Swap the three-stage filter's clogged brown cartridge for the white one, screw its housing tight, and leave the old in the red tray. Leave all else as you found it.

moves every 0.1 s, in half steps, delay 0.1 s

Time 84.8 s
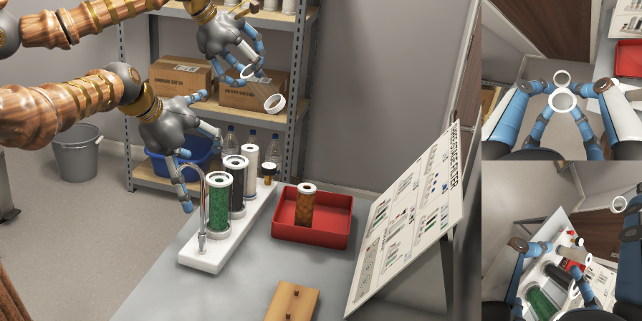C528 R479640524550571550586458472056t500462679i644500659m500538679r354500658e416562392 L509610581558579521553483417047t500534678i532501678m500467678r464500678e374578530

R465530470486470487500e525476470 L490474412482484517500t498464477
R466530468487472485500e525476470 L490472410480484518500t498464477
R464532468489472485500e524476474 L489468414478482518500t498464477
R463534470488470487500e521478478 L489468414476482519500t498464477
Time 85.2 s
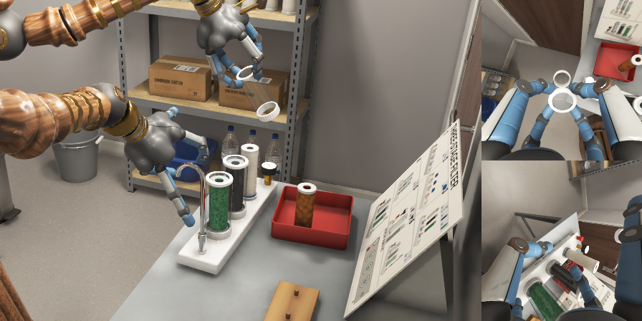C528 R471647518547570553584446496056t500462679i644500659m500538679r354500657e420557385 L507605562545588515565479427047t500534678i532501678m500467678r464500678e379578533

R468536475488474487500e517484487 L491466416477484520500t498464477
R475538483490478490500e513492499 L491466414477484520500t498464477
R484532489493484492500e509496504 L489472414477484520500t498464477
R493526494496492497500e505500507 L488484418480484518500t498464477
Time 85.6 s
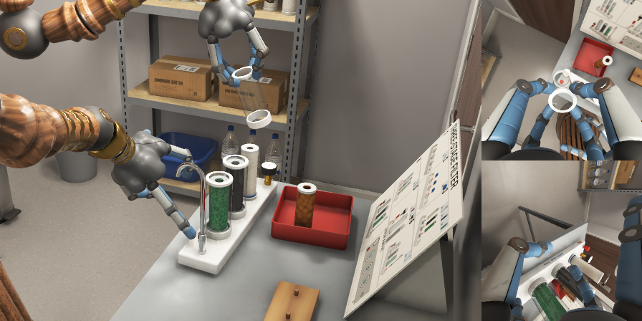C528 R466655513544570556579440514056t500462679i644500659m500538679r354500657e422555383 L504599545533594507576478439047t500534678i532501678m500467678r464500678e388579537

R496522499498498500500 L491502437483488515500t498464477
R496518501 L495520466488494508500t498464478i461502476
R498514500 L496524489493498503500t498464478
R500510500r501497501 L498512498t498464478
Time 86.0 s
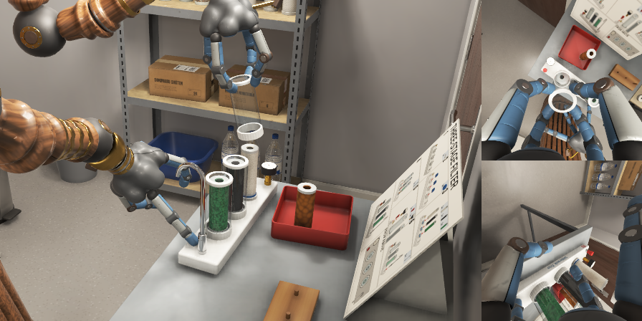C528 R465660513543571556576438519056t500462679i644500659m500538679r353502657e421557385 L503599532522597498584480449047t500534678i532501678m500467678r464500678e394578540

Lt498464478
Rr502496502 Lt498464478
R501504496r502495502 Lt498464478r552504462
Lt498464478
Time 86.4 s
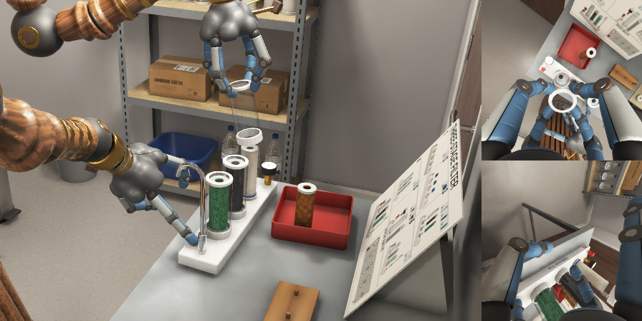C528 R465660513544572554576438520056t500462679i644500659m500538679r353503657e421557386 L503601532522597497584479449047t500534678i532501678m500467678r464500678e394578540

Rr502494501 L498498500500500502500t498464478
L502500502t498464477
Rr501494501 L507504504501500504500t498464477
Rr503493503 L512514500502500509500t498464478
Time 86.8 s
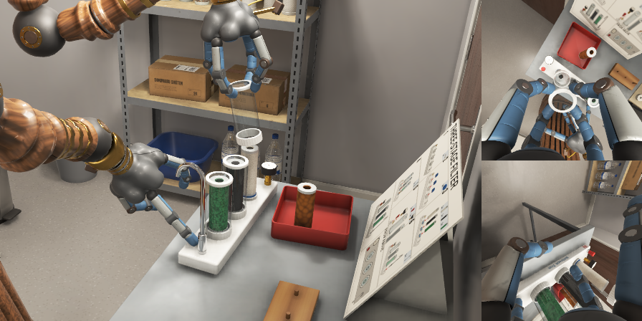C528 R465660513544572554576438521056t500462679i644500659m500538679r354502657e421557386 L503602532521598497584481449047t500534678i532501678m500467678r464500678e396578541

L517524497501500513500t498464478
Rr502493501 L521534496503500517500t498464477
L526544495502500519500t498464477
Rr501494501 L524564495502500519500t498464477
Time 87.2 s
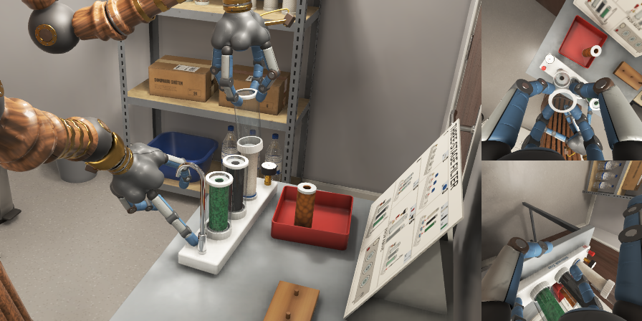C528 R465660513544572554576438521056t500462679i644500659m500538679r354501658e422557386 L507609532509600499586491449047t500534678i532501678m500467678r464500678e406576546

Rr502494502 L517582497501500515500t498464478
L508586500500500508500t498464478
Rr501494501 L498578498t498464478r552503462
L495560497t498464478
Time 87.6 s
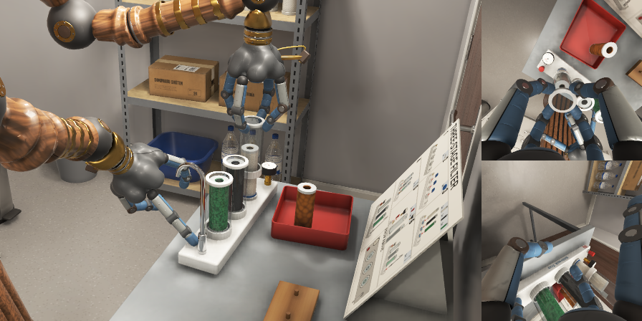C528 R465660513544572554576438521056t500462679i644500659m500538679r354500658e422557386 L511625532499600500586501449047t500534678i532501678m500467678r464500678e410575547

L494542499t498464478
Rr502494501 L496520499t498464478
Rr503494502 Lt498464478
Rr501494501 Lt498464477
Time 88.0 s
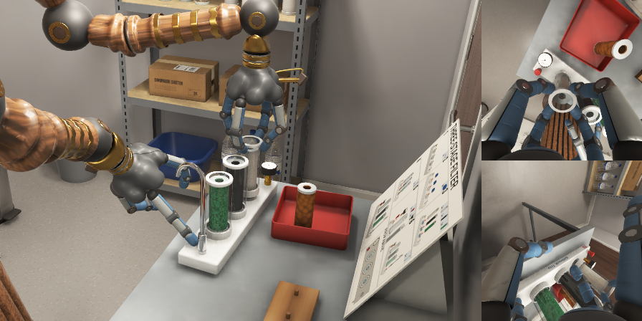C528 R465660513544572554575438521056t500462679i644500659m500538679r354500658e422556386 L510635531499600500586501449047t500534678i532501678m500467678r464500678e408576546

Lt498464477
L500498500t498464478
Rr500494500 L502500500t498464478
Rr499494499 L502502498t498464478
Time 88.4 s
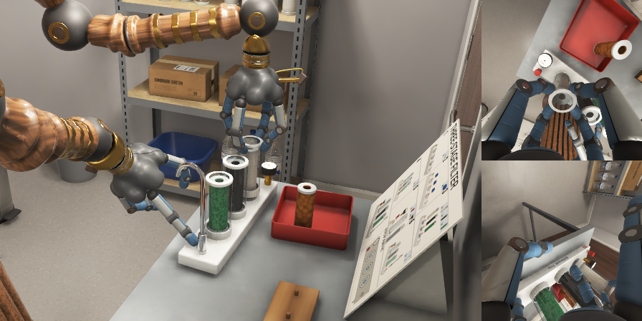C528 R465660513544572554575438521056t500462679i644500659m500538679r354500658e422557386 L511635532500600500586500449047t500534678i532501678m500467678r464500678e408576546

L500506498t498464477
Rr499494499 L498508500t498464477
L498504500t498464477
Lt498464478m496546467r551503464
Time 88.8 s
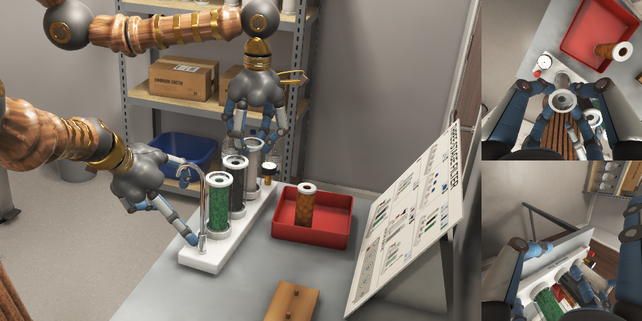C528 R465660513544572555575438521056t500462679i644500659m500538679r353500657e422556386 L511636532500600500586500449047t500534678i532501678m500467677r465500678e409576546

Rr499494498 Lt498464478
R500506498507502506500 Lt498464477
Rr500494499 Lt498464477r551503463
R498504498 L496504499t498464477
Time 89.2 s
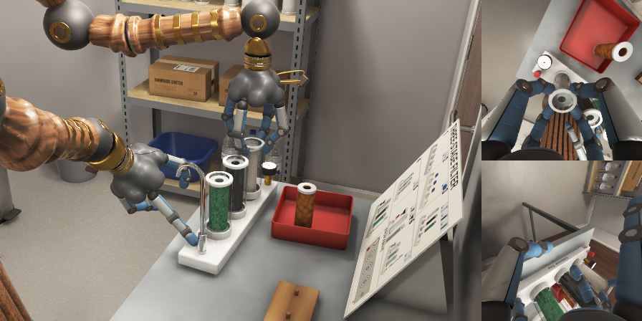C528 R465661513544572554575438522056t500462679i644500659m500538679r355500658e422556386 L511636532500600500586500449047t500534678i532501678m500467677r464500678e409576546

Lt498464477
L496498499t498464477r551504464
L496494499t498464477
Rr498495497 L496492499t498464477r551503463
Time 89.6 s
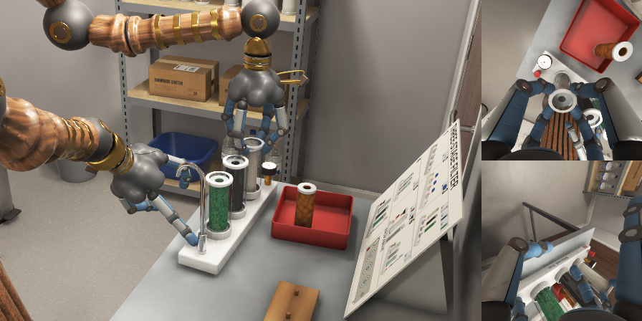C528 R465660512544572554575438521056t500462679i644500659m500538679r356500659e422556386 L511636531500600500586500449047t500534678i532501678m500467677r464501678e409576546

Rr498495496 L494496499t498464477
Rr497495495 L494502499t498464477
Rr496495494 L496508499t498464477
Rr495495493 Lt498464477
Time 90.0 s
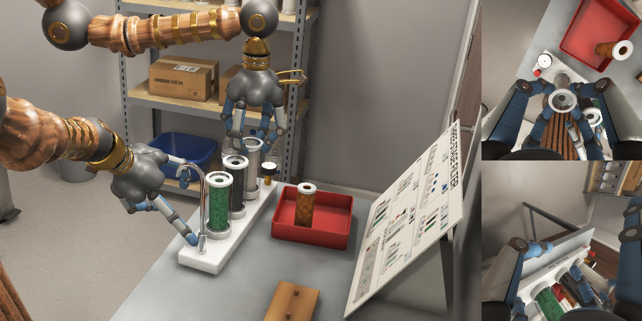C528 R465660512544572554576438521056t500462679i644500659m500538679r355500659e422556386 L511636531500600500586500449047t500534678i532501678m500467677r465500678e408576546

Rr494495492 Lt498464478r551504464
Rr493496491 Lt498464478
Rr492496490 Lt498464478
Rr492496490 L500500500500502500500t498464478
L500500500500512500500t498464478
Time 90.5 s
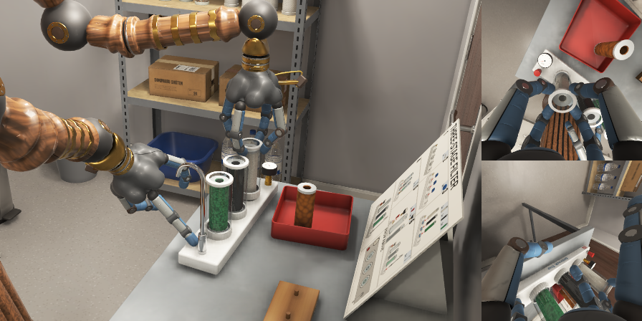C528 R465660513543572555576438521056t500462679i644500659m500538679r353500656e422556386 L510636531500600500586500449047t500533678i532500678m500466677r464500678e408576545

Rr492496490 L500500500500528500500t498464478
Rr491496489 L500502498500546500500t498464478
Rr491496488 L500502498502560500500t498464478
Rr490496487 L500502498502576500500t498464478e509496514
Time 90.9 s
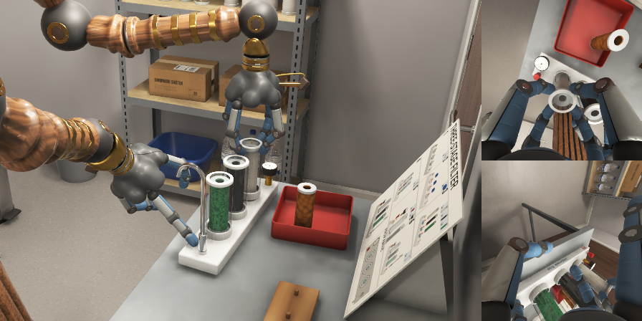C528 R465661513543571555576438521056t500462679i644500659m500538679r351500654e422556386 L511636531500600500569500428047t500533678i532500678m500466677r464500678e408576546

Rr490496487 L500502498500590500500t498464478i461503476
Rr491496488 L500502500500596500500t498464478
Rr492496489 L498502498500596500500t498464478
L498502498500596500500t498464478
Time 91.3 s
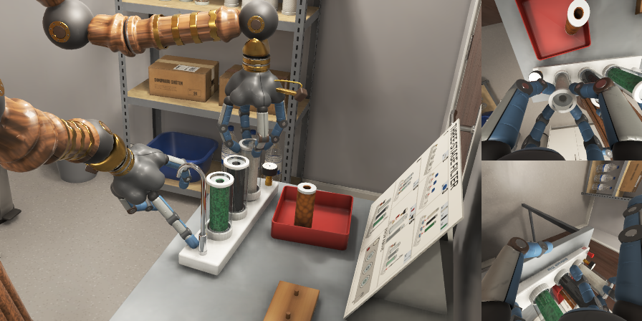C528 R465661513543571556576438521056t500462679i644500659m500538679r347500650e422556386 L511637531500600500509500400047t500533678i532500678m500467677r464500678e408576548

Rr494497490 L498502498500596500500t498464478
R498502498r494497491 L496502499502596500500t498464478
Rr495497492 L496502499502596500500t498464478
Rr495497492 L496502499500596500500t498464478e505498515
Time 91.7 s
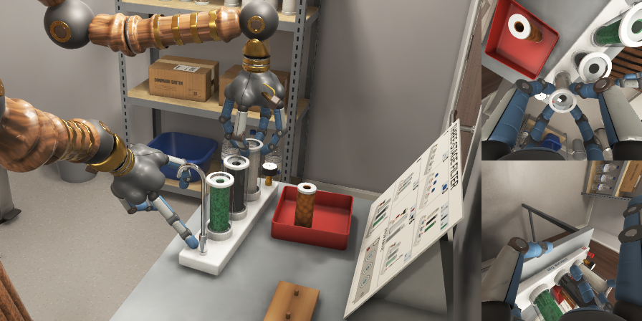C528 R465661513543571556576438521056t500462679i644500659m500538679r346499649e422556386 L511637530500600500440500420047t500533678i532500678m500467677r464500678e408575548

Rr495497493 L496502499500596500500t498464478
Rr496497493 L496502501500596500500t498464478
Rr496497493 L496502501500596500500t498464478
Rr496497494 L496502501500596498500t498464478i461503476r552503463
